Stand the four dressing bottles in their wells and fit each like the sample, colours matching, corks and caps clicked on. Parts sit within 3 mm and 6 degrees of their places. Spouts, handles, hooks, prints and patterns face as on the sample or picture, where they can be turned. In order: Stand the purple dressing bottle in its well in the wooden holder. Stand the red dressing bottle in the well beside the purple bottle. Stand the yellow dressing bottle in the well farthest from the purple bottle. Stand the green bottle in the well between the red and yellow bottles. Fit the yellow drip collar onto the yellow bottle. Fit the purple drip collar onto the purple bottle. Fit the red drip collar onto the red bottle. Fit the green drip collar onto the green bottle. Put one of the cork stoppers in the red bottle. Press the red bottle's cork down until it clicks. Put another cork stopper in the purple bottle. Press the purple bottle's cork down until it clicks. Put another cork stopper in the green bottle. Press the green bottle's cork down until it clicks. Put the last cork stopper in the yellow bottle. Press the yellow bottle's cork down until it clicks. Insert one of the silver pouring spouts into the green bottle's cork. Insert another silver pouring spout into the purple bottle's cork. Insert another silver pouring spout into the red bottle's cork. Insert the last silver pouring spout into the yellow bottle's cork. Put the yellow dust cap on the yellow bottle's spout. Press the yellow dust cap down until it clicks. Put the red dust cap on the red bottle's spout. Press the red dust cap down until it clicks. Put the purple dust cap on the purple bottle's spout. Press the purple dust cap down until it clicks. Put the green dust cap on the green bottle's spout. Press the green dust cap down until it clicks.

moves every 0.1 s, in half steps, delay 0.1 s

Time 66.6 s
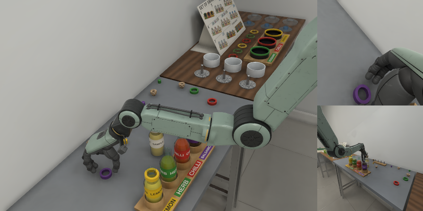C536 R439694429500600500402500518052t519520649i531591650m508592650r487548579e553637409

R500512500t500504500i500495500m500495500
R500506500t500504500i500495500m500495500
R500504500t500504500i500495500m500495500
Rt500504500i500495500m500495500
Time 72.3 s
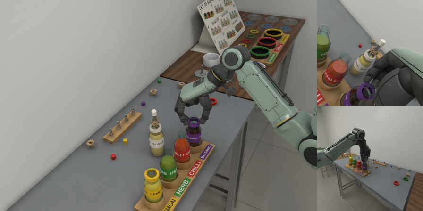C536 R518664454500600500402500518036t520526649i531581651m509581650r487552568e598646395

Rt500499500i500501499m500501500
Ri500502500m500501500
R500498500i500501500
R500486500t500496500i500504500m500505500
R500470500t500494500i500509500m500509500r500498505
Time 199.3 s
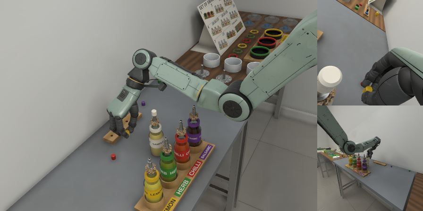C536 R459674455500600500423500436006t519544648i531570650m508569649r487551568e550631430

R527434435499520498500
R530432428499522498500
R532432424499524498500
R532434419499524498500
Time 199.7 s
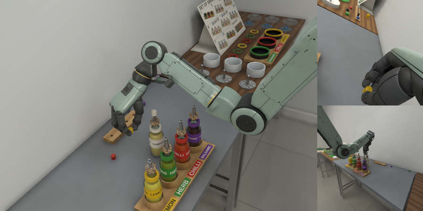C536 R465659441500600501414500449006t519544648i531570650m508569649r487551567e557637421

R532436417497522500500
R533440414497520500500
R533444414499520498500
R532452409499518498500
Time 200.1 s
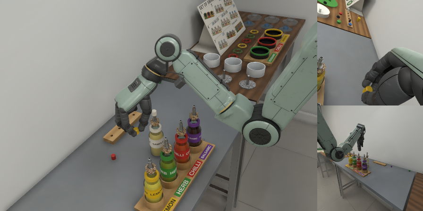C536 R473645423499600500406500465006t519544648i531570650m508569649r487551567e562640413

R532466409499514498500
R531484415499512498500
R524504432500510500500
R511524460500506500500
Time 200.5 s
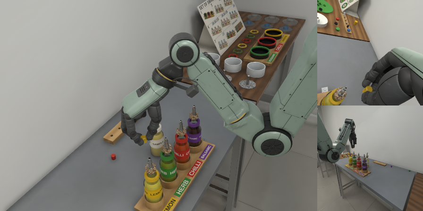C536 R481637402500600501402500478006t519544648i531570650m508569649r487551567e568643403

R505526482
hold
R500504500497500500500
hold
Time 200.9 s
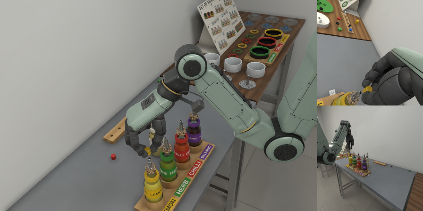C536 R482641398500600500402500480006t519544648i531570650m508569649r487551567e572644402

hold
R503506493
R506512488i499492497
R506512491
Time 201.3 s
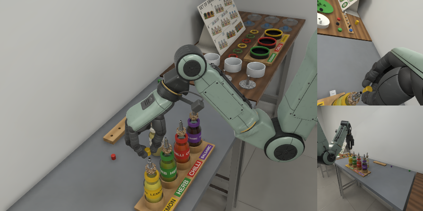C536 R482642397500600500402500480006t519544648i531570650m508569649r487551567e573644402

R502510496
R500510500
R498510501
R500510500
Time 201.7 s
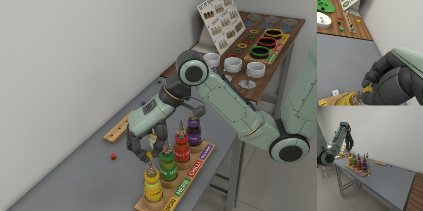C536 R483644396500600500402500480006t519544648i531569650m508569649r487551567e575644402

R501512502
R500510500
R500508500
hold
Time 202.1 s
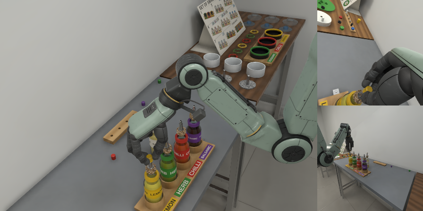C536 R482647396500600500402500480006t519543648i531569650m508569649r487551567e577645401

R500502500
hold
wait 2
Rt501509497i499495498m500497499
Rt500503499i499498499m500499499
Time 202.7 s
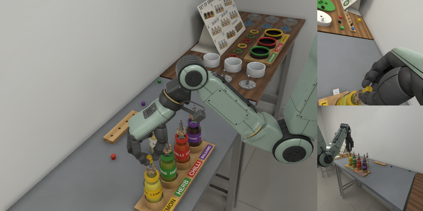C536 R482647396500600500402500480006t519543648i531569650m508569649r487551567e577645401

Rt500499500i500501500m500501500
hold
Rt500499500i500501500m500501500
Ri500501500m500501500
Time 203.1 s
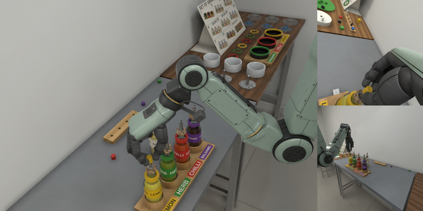C536 R482647396500600500402500480009t519542649i531570650m508570649r487551567e577645401

Rt500498500i500502500m500502500
Ri500502500m500502500
Ri500501500m500502500
R498492501m500501500r500499502
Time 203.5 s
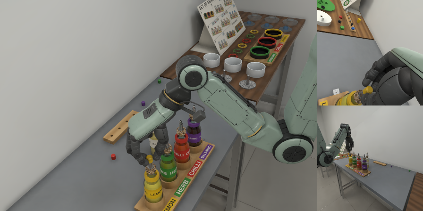C536 R482648396500600500402500480013t519540649i531572650m508572649r487551567e577645401

R498484501r500499506
R498484501r500499507
R497486502t501499500i499501500r500499507
Rr500499506
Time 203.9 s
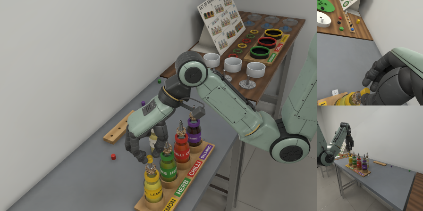C536 R482644396500600500402500480014t519540649i531573650m508573649r487550575e574644402

Rr500499505
Rr500499503
hold
Rt500501500i500499500
Rt500505500i500496500m500496500
hold
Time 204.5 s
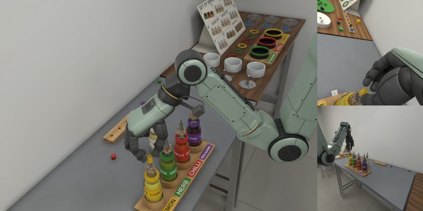C536 R482644397500600500402500480015t520539649i530573650m508573649r487548579e574644402

Rt500504500i500495500
Rt500504500i500495500m500496500
Rt500504500i500495500
Rt500502500i500495500m500496501
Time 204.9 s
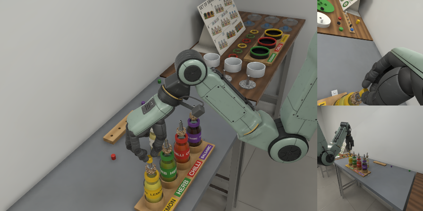C536 R482644397500600500402500480005t520544649i530568650m508568649r487548579e574644402

Rt500499500i500495500m500496501
R500500500t500501499i500497499m500498500
Rt501508498i499497498m500499498r500500499
Rr500500497
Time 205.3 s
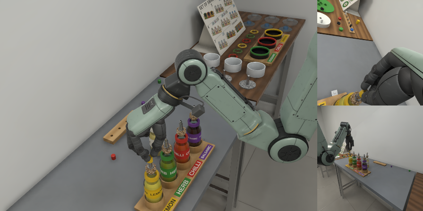C536 R482644397500600500402500480001t519544649i531564651m508564650r487548579e574644402

R500502500i499498499m500499498r500500496
R500506500m500499499
R500514500r500501497
R500524500m500499500
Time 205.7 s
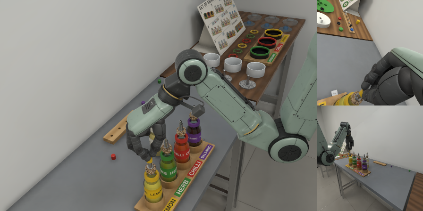C536 R482644397500600500402500480000t520548648i530564650m508564648r487549576e574644402

R500530500
R500536500
R500538500
R499540498
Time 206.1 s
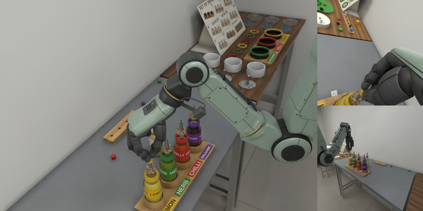C536 R482645397498600499402498480000t519548648i530563649m507564648r487550574e576644402

hold
hold
hold
R499526498
R499512498
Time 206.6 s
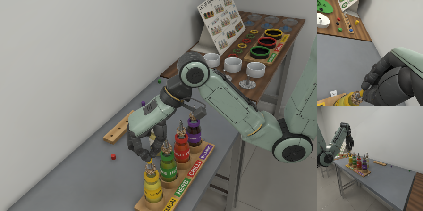C536 R482645397498600499402498480000t519548648i530563649m507564648r487550574e576644402

R499500498
R499492498
R502492499
Rt501504498
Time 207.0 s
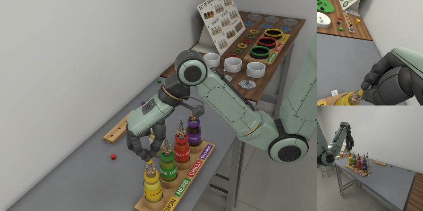C536 R482644397500600500402500480000t519550648i530563649m508564649r487550574e574644402

R500498500t501505498i500497499m500498499r500500498
Rt501505498r500501497
Rt501506498i499496499m500498499
Rt501507498m500498499
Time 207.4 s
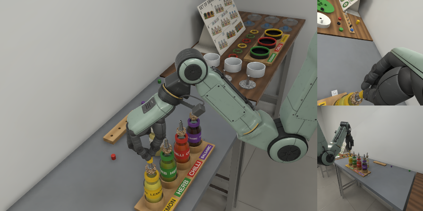C536 R482643396500600500402500480000t520551647i531562649m508563648r487550572e574644402

Rt501505498i499498499m500499499
Rt500497500i500504500m500504501r500499503
Rt500489501i501510500m500510501r500498507
Rt500486502i501512501m500511502r500498508
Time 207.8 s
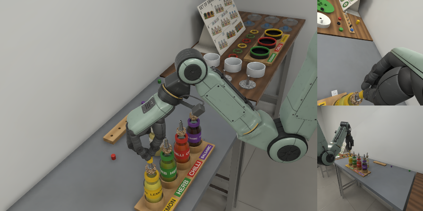C536 R482643396500600500402500480000t520551647i530563649m508564648r487550572e574644402

Rm500508501
hold
hold
hold
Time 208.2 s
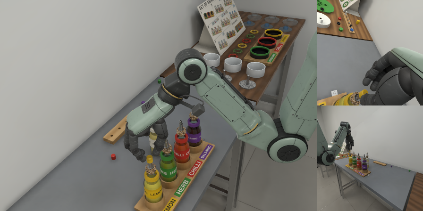C536 R482643397500600500402500480019t519537649i531575650m508575650r487548579e574644402

R500502500
R499504498
R499510498
R500516500
R501516502
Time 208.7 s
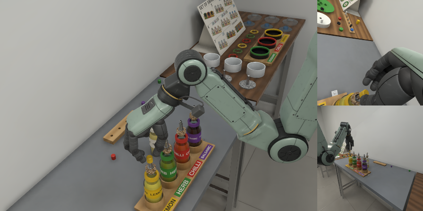C536 R482645396500600500402500480019t520537649i531575650m508575650r487548579e575644402

R501514502
R500510500
hold
hold
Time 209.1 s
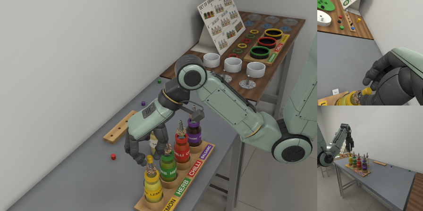C536 R482648396500600500402500480019t520537649i531575650m508575650r487548579e577645402

hold
Rt500505500i500495500m500496500
Rt500506500i500494500m500495500
Rt500506500i500493500m500495500
Rt500506500i499493500m500495500
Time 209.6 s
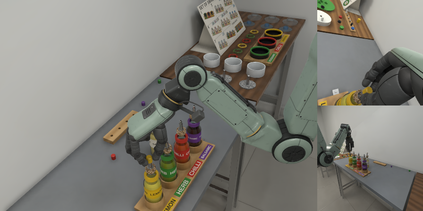C536 R482648396500600500402500480010t520541649i531570651m508571650r487548579e577645401

Rt500500499i499493500m500499500
Rt500504499i499497499m500498499
Rt501510497i499497498m500497498r500500498
Rt501513497i499497498m500496498r500500496
